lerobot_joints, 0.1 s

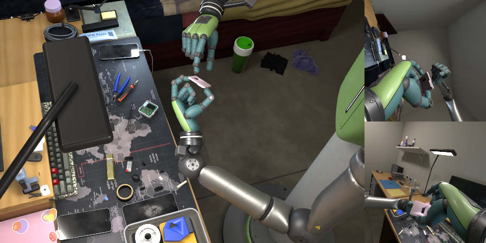R joints 105 37 -120 100 19 29 92, 490 37 354, -20 64 -74, 31 76 57, 41, tips 15 9 124, 15 85 125, 6 43 74, -10 40 66, -21 39 59. L joints 10 12 -10 94 129 -57 19, 489 61 322, -31 -77 57, -93 37 0, 30, tips 16 -16 108, 16 -78 108, 7 -45 63, -10 -43 56, -22 -42 51. Camera 396 734 1144, 10 -54 -83, -96 -28 7
{"right_j1.pos": 105.1, "right_j2.pos": 36.8, "right_j3.pos": -119.7, "right_j4.pos": 100.2, "right_j5.pos": 19.2, "right_j6.pos": 29.5, "right_j7.pos": 91.8, "right_grip.pos": 42, "right_thumb_x.pos": 15.0, "right_thumb_y.pos": 8.8, "right_thumb_z.pos": 124.2, "right_index_x.pos": 14.8, "right_index_y.pos": 85.3, "right_index_z.pos": 125.4, "right_middle_x.pos": 6.2, "right_middle_y.pos": 43.4, "right_middle_z.pos": 74.2, "right_ring_x.pos": -9.8, "right_ring_y.pos": 40.4, "right_ring_z.pos": 66.1, "right_little_x.pos": -21.3, "right_little_y.pos": 39.2, "right_little_z.pos": 59.2, "left_j1.pos": 9.5, "left_j2.pos": 12.5, "left_j3.pos": -9.9, "left_j4.pos": 94.4, "left_j5.pos": 128.7, "left_j6.pos": -56.9, "left_j7.pos": 19.0, "left_grip.pos": 32, "left_thumb_x.pos": 15.8, "left_thumb_y.pos": -16.0, "left_thumb_z.pos": 107.8, "left_index_x.pos": 15.8, "left_index_y.pos": -78.0, "left_index_z.pos": 108.2, "left_middle_x.pos": 6.6, "left_middle_y.pos": -44.9, "left_middle_z.pos": 63.1, "left_ring_x.pos": -9.7, "left_ring_y.pos": -42.8, "left_ring_z.pos": 56.3, "left_little_x.pos": -22.2, "left_little_y.pos": -41.5, "left_little_z.pos": 50.9}

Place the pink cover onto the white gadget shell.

{"right_j1.pos": 104.7, "right_j2.pos": 36.9, "right_j3.pos": -119.4, "right_j4.pos": 100.2, "right_j5.pos": 19.2, "right_j6.pos": 29.4, "right_j7.pos": 91.3, "right_grip.pos": 43, "right_thumb_x.pos": 15.0, "right_thumb_y.pos": 9.6, "right_thumb_z.pos": 124.2, "right_index_x.pos": 14.8, "right_index_y.pos": 84.4, "right_index_z.pos": 125.4, "right_middle_x.pos": 6.2, "right_middle_y.pos": 43.5, "right_middle_z.pos": 74.3, "right_ring_x.pos": -9.8, "right_ring_y.pos": 40.5, "right_ring_z.pos": 66.3, "right_little_x.pos": -21.1, "right_little_y.pos": 39.3, "right_little_z.pos": 58.9, "left_j1.pos": 9.5, "left_j2.pos": 12.5, "left_j3.pos": -9.9, "left_j4.pos": 94.4, "left_j5.pos": 128.7, "left_j6.pos": -56.9, "left_j7.pos": 19.0, "left_grip.pos": 16, "left_thumb_x.pos": 16.2, "left_thumb_y.pos": -23.7, "left_thumb_z.pos": 105.8, "left_index_x.pos": 16.8, "left_index_y.pos": -70.4, "left_index_z.pos": 106.1, "left_middle_x.pos": 6.6, "left_middle_y.pos": -44.9, "left_middle_z.pos": 63.9, "left_ring_x.pos": -9.9, "left_ring_y.pos": -43.0, "left_ring_z.pos": 56.6, "left_little_x.pos": -22.0, "left_little_y.pos": -41.5, "left_little_z.pos": 50.8}
